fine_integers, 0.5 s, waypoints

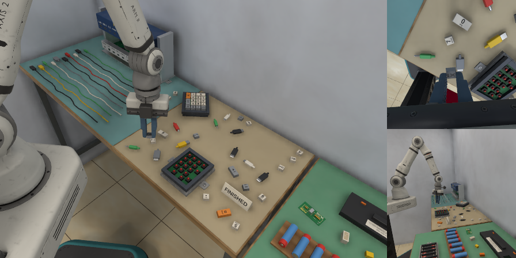R 302 -251 907, -17 0 -99, 5 -100 -1, 15. Base. Camera -259 -408 1479, 72 3 -69, 9 -100 4
30163,-25140,90653,-31223,-839,2672,1541,0,0,0

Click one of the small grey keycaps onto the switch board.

26536,-37632,89294,-29469,-12324,2460,1065,19,-5,7
